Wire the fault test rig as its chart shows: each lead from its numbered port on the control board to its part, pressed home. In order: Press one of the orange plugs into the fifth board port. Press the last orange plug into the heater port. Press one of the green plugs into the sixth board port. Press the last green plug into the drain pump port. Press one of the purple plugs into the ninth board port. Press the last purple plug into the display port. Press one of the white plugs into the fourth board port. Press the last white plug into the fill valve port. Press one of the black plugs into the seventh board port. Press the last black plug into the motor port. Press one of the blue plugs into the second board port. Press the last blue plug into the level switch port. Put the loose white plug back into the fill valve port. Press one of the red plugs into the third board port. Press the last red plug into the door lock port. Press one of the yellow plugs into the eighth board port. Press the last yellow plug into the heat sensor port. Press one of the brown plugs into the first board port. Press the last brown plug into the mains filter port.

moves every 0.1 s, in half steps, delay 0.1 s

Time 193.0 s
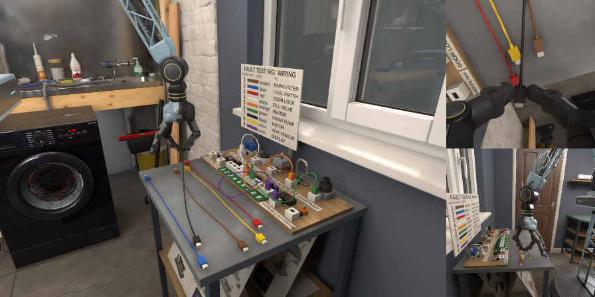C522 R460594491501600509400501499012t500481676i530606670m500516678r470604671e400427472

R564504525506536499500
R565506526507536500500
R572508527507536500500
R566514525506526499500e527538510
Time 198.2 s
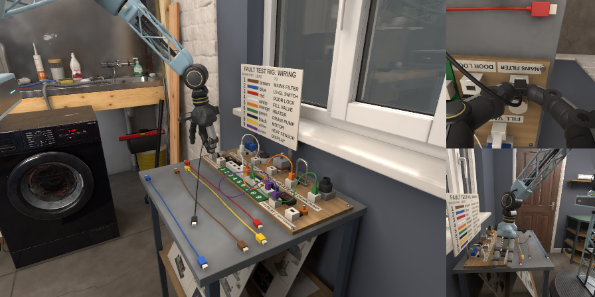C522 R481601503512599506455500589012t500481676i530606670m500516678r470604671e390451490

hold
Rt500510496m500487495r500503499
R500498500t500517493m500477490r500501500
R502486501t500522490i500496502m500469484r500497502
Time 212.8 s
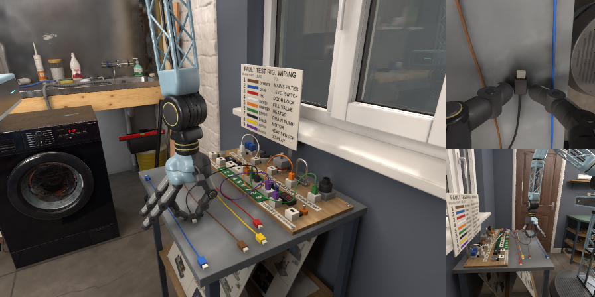C522 R472611407500600500406500467019t500478675i530623659m500520678r470622660e452428413

Rt500504500m500495500
hold
Rt500504500m500495500
Rt500500501m500499500
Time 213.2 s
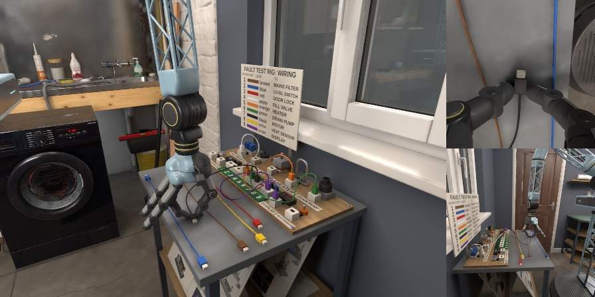C522 R472611407501600500406501467013t500480676i530622660m500517678r470621660e452428413

Rt500503499i500501499m500495498r500502498
Ri500497502m500494498r500498501
Rt500504499i500495504m500493498r500496503
Rt500504499i500496503m500494498r500497503
Ri500499501r500499501
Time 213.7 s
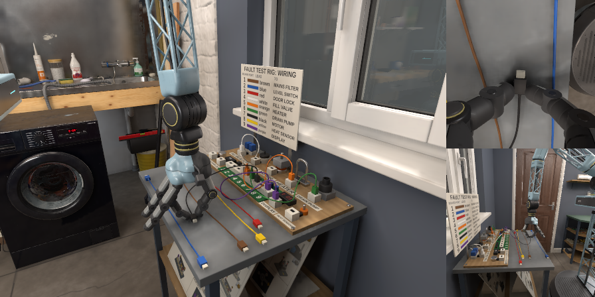C522 R472611407501600500406501467012t500480676i530615665m500515678r470614666e452428412

hold
R498494499i500501499
R498472499
R502444501
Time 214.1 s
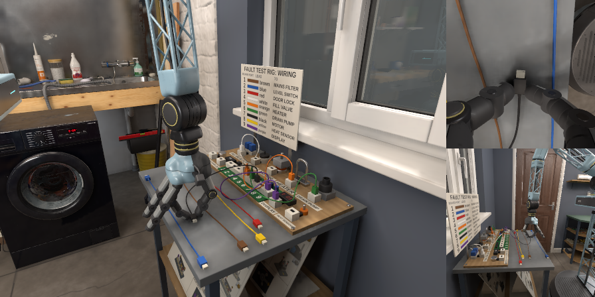C522 R472610407500600500406500467012t500480676i530614666m500515678r470615665e450426414

R504424501i500498501r500499501e441444543
R520426497500506500500i500496502
R544444491500512500500
R570468490499518502500i500495503
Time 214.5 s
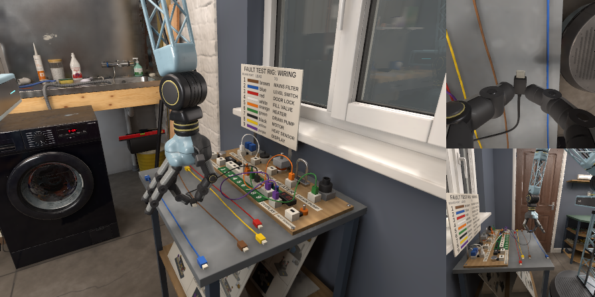C522 R474596406501600501405501470012t500480676i530611668m500515678r470614666e439417422

R590490487499524502500i500495503
R599502484500528500500
R603506479498528499500
R603506479498528499500
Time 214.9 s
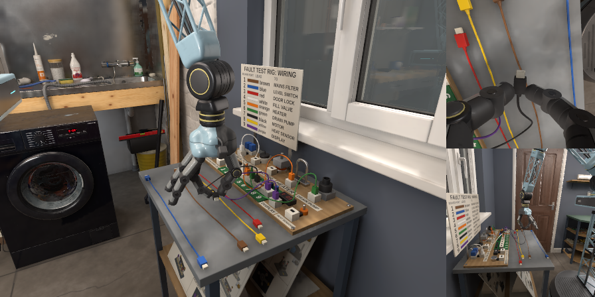C522 R493593403500600501401500487012t500480676i530606671m500515678r470614666e442426430

R602506484498528499500
R602506484501528498500
R602506481500528497500e536554495
R600506480500528497500e538558493
